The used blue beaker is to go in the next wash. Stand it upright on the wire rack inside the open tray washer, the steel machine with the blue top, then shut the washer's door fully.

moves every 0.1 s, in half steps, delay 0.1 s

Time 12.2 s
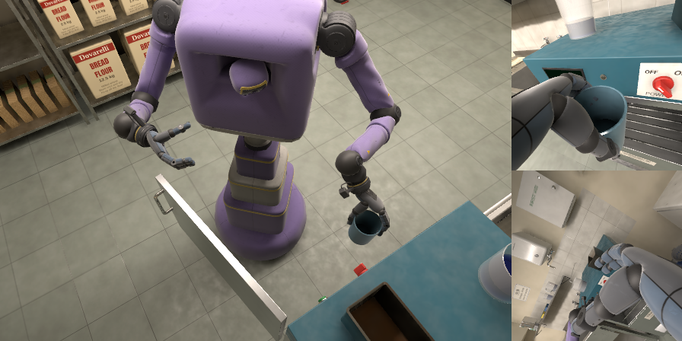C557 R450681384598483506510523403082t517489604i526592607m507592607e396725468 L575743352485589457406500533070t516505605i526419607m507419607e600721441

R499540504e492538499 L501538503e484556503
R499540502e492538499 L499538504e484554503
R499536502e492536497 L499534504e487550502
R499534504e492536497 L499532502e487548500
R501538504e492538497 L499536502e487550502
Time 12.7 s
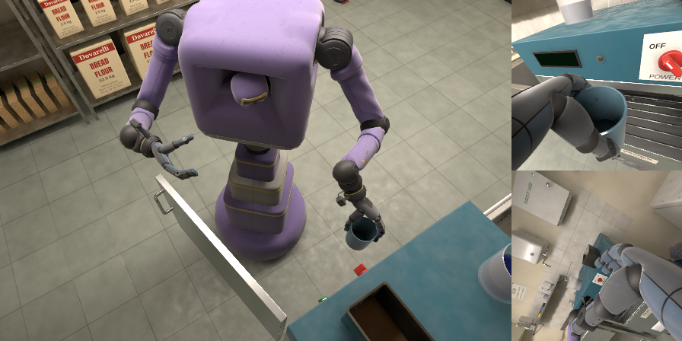C557 R450693384598483506510523403082t517489604i526592607m507592607e394735468 L575754352485589457406500533070t516505605i526419607m507419607e596736443

R501538504e492538497 L499536502e487552502
R499540502e492540497 L499538502e485552501
R499538502e493540495 L499536502e485552501
R499540502e494540498 L499538504e485552501
R499540504e494540498 L501538504e484552503
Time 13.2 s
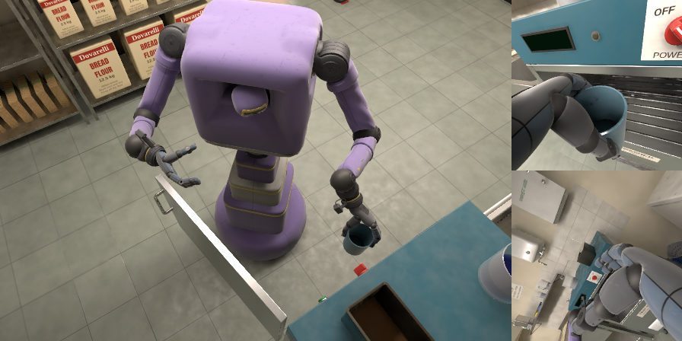C557 R450704384598483506510523403082t517489604i526592607m507592607e392746468 L574765352485589458406500533070t516505605i526419607m507419607e593750443

R499538504e492538497 L501536503e485550501
R499536504e492538497 L499534502e485550499
R499536502e493538495 L499534502e484550498
R499538502e492540497 L499536502e483552500
R499538504e492540497 L501536503e481552500
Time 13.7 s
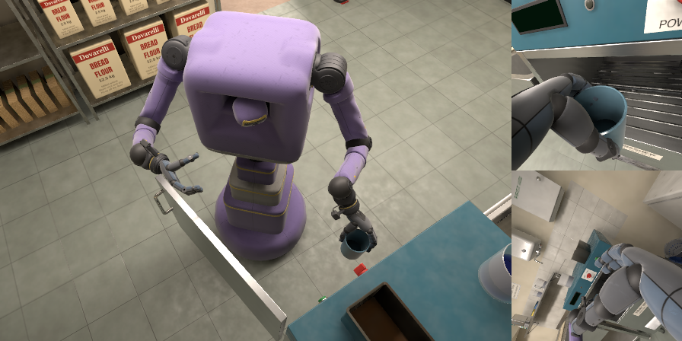C557 R450715384598483506510523403082t517489604i526592607m507592607e390757467 L575776352485589458406500533070t516505605i526419607m507419607e589764444

R501538504e492540497 L499538502e478554501
R501540503e491540497 L499538502e476554502
R499536502e491538497 L501534503e472554501
R499530504e489536494 L501528503499500497500e471554498
R501522504e488530492 L501520504e472550496
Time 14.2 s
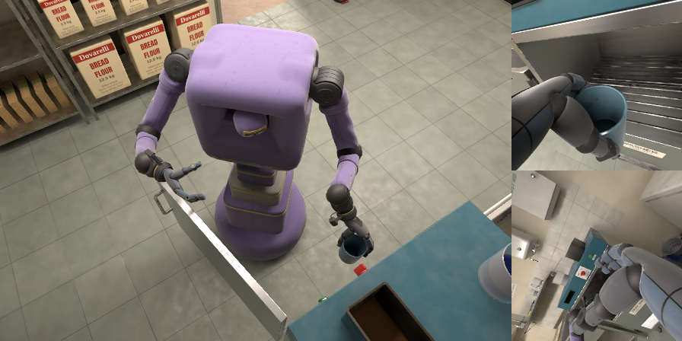C557 R450726384598483506510523403082t517489604i526592607m507592607e387767467 L575788352485589458406499533070t516505605i526419607m507419607e583778445

R501512504e489518494 L499510504e469536497
Re494504498 Le473518499
hold
L501498503
L501498503500498500500
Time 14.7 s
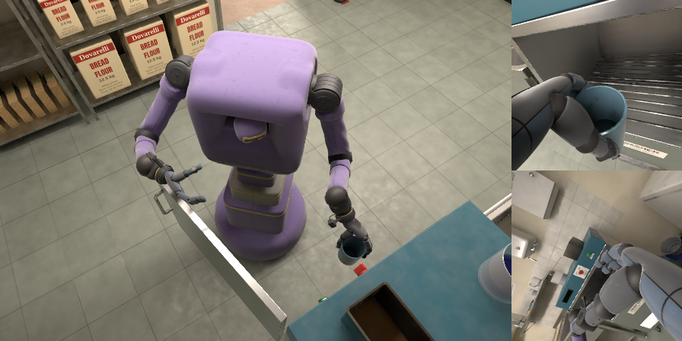C557 R450729385598483506510523403082t517489604i526592607m507592607e385771466 L574791352485589457406500533070t516505605i526419607m507419607e577786446

hold
L502500501
L508508496
L516520491500496500500
L528534482500492500500
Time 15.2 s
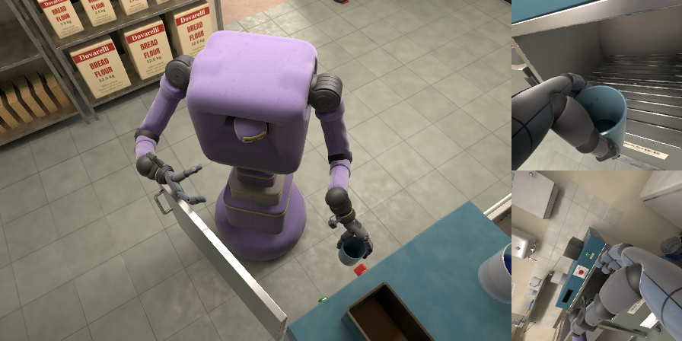C557 R450729385598483506510523403082t517489604i526592607m507592607e385771466 L575792352486589457405500533070t516505605i526419607m507419607e577786446

L537546473499490502500
L550556467499490502500
L560560464500490500500
L567556462500492500500
L569550463500494500500e519484471
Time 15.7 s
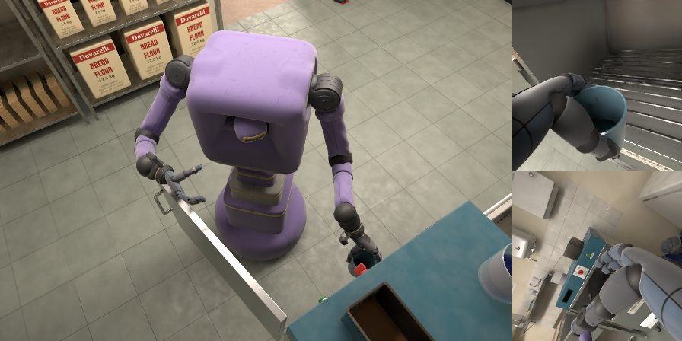C557 R450729385598483506510523403082t517489604i526592607m507592607e385771466 L586806344489589457403500524070t516505605i526419607m507419607e577786443

L572542464500496500500e524482468
L576536466e524480464
L578528466e524476462
L578522466e525472460
L580518467499502497500
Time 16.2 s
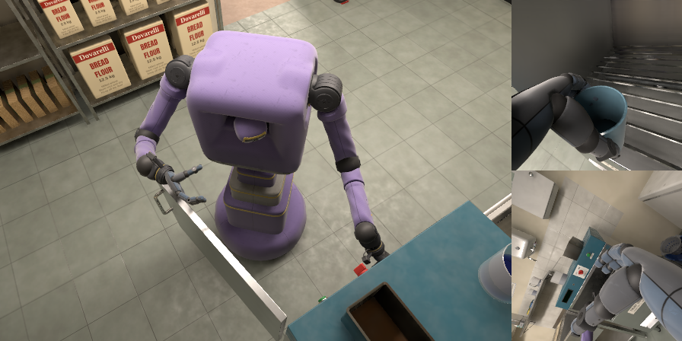C557 R450729385598483506510523403082t517489604i526592607m507592607e385771466 L606818334490589456402499521070t516505605i526419607m507419607e582781435

L577518470501504498500
L571514473
L564512474498502499500
L547508483498502499500
L531502490
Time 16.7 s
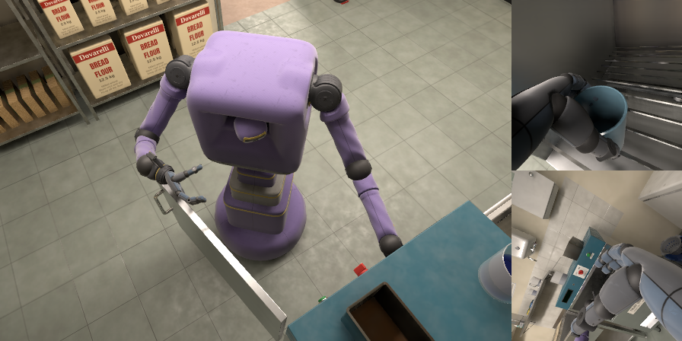C557 R450729385598483506510523403082t517489604i526592607m507592607e385771466 L626824325489589456403499523070t516505605i526419607m507419607e588772422

L514498497
hold
hold
hold
L498502506
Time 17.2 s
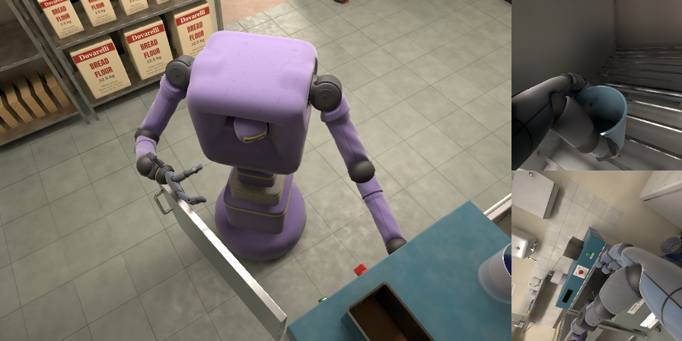C557 R450729385598483506510523403082t517489604i526592607m507592607e385771466 L630826323489589456403500523070t516505605i526419607m507419607e588768419

L497512508
L497520508
L496522505
L496520505
L496514505
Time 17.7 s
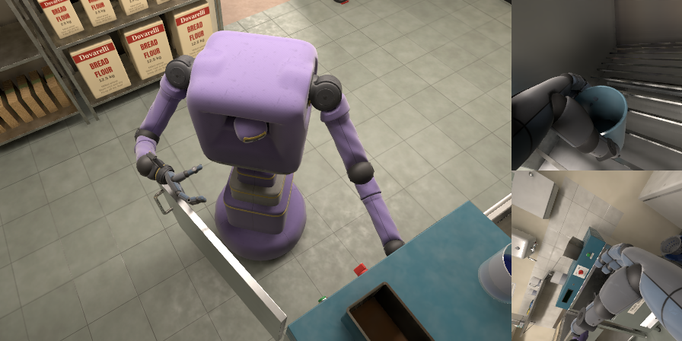C557 R450729385598483506510523403082t517489604i526592607m507592607e385771466 L630831324489589456403500523070t516505605i526419607m507419607e587768417

hold
hold
L499506504
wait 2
Lt501489502i500514500m500508501
Lt500496501i500505500m500503500
Lt500501500i500499500m500499500
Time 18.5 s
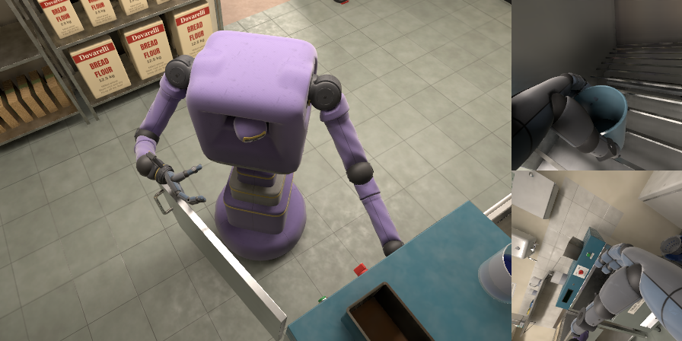C557 R450729385598483506510523403082t517489604i526592607m507592607e385771466 L629831324490589455403501523071t517505605i526419607m507419607e587768417

Lt500503500i500497500m500497500
Lt500505499i500496500m500496500
L499504504502502501500t500511496i500484496m500486496
Lt499513493i500481493m500486495
Lt500512493i500487495
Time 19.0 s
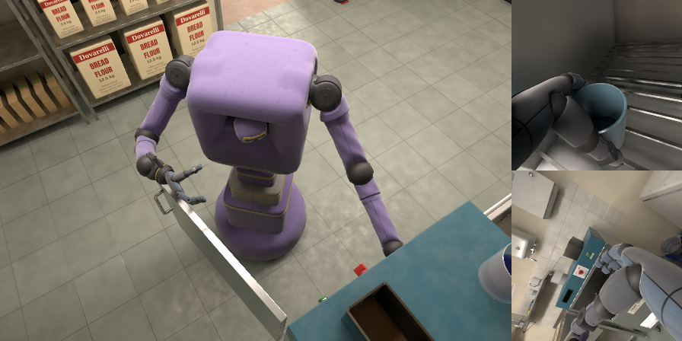C557 R450729385598483506510523403082t517489604i526592607m507592607e385771466 L629832324489589456403500524083t517515602i526407605m507407605e586768416

Lt500508494i500496498
Lt499503497
Lt498500499
Lt500498500
Lt498498500
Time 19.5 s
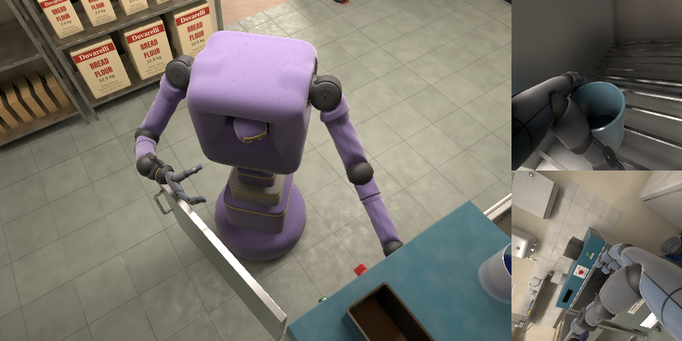C557 R450729385598483506510523403082t517489604i526592607m507592607e385771466 L629833324489589456403500524083t516525595i526400602m507400602e587768416

Lt502499500
Lt498500500
Lt502502500
Lt499502499
Lt503503499
Lt505501500
Lt502496504
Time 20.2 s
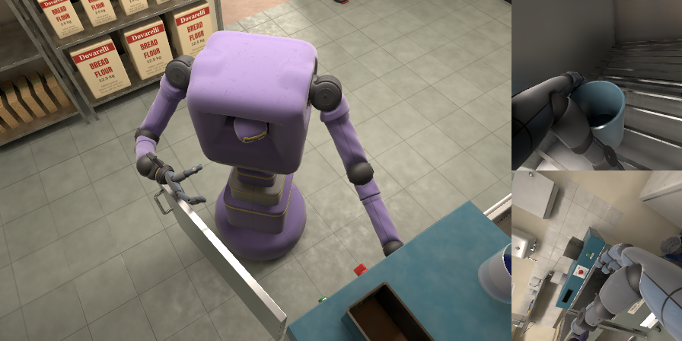C557 R450729385598483506510523403082t517489604i526592607m507592607e385771466 L629833324489589456403500524083t517527594i526400602m507400602e587768416

Lt499493505
hold
L499496504
Lt500498501
L499494504
L500484506t500499500
L502472513
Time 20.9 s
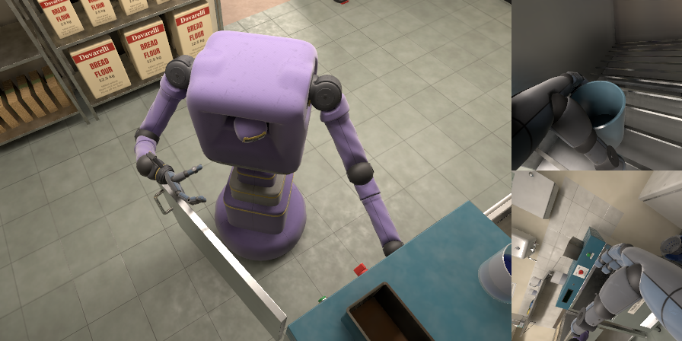C557 R450729385598483506510523403082t517489604i526592607m507592607e385771466 L629833325489589456403500524083t518519600i526400602m507400602e587768417

L504458525500498500500t499500500
L498448535500496500500t499499501i500502501m500502501
L482450549500490500500t500496502i500504501
L465462562499482502500t500498501i500504502m500504502e500534566
L450484569499472502500t500497501i500502501m500501500e480538561
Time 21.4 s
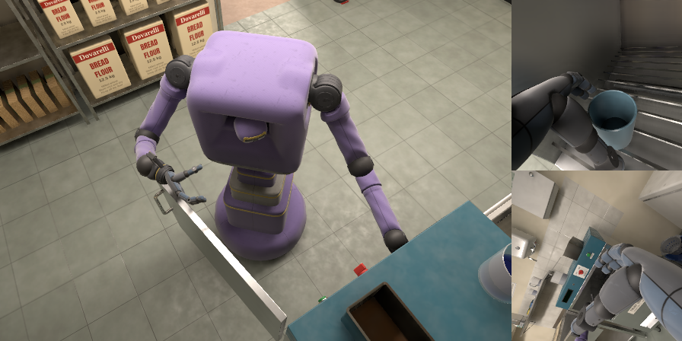C557 R450729385598483506510523403082t517489604i526592607m507592607e385771466 L629822332491589456402500520083t517518601i526401602m507401602e590774430

L440500572500466500500t500491503i500506502m500502501
L434508576500466500500t500495503i500508503m500508503
L437506575500468500500t500493503i500510503m500510503
L446506568502474501500t500493502i500508502m500508502
L456504558504480501500t500491502i500514501m500514501
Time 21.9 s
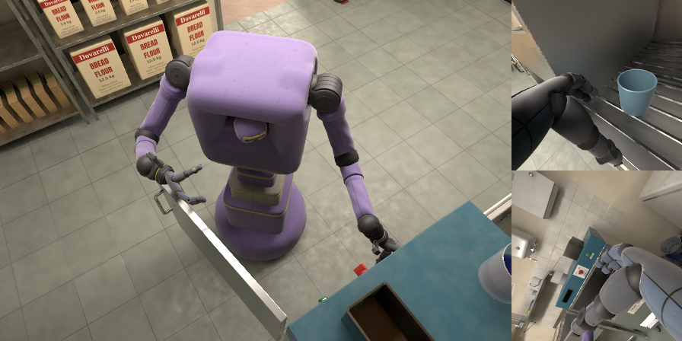C557 R450729385598483506510523403082t517489604i526592607m507592607e385771466 L614822351503590456400500492083t517510604i526410606m507410606e581785445

L469502544502486501500i500513500m500513500
L479500529502490501500t500490500i500512500m500512500
L488498515t500489500i500510500m500510500
Lt500491499i500505500m500505500
L499498502t500497500i500501500m500501500
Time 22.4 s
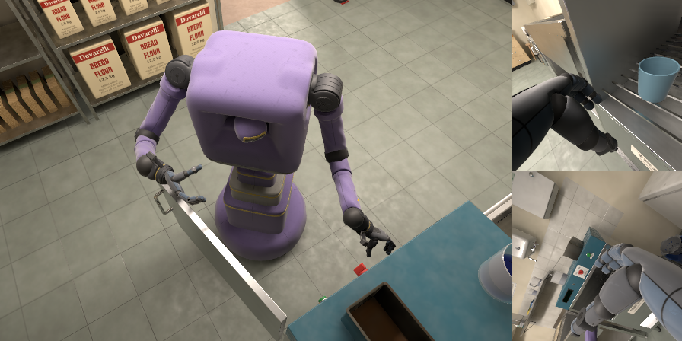C557 R450729385598483506510523403082t517489604i526592607m507592607e385771466 L607822362508591458402500480052t517496606i526428607m507428607e574788452

Lt500494500i500506499m500504500
Lt500496500i500502500m500502500
Lt500496500
L502498501t501492499i500506499m500503500
Lt500499500i500499500m500499500
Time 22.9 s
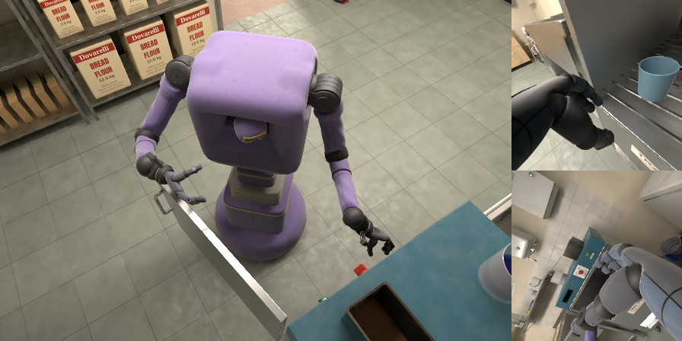C557 R450729385598483506510523403082t517489604i526592607m507592607e385771466 L607823362508591458402499480040t517488606i526432606m507432606e574788452

L500498500i500499500m500499500
hold
L499498502
hold
R501492503 L501494503
R501482504e496480501 L501482503e474490495
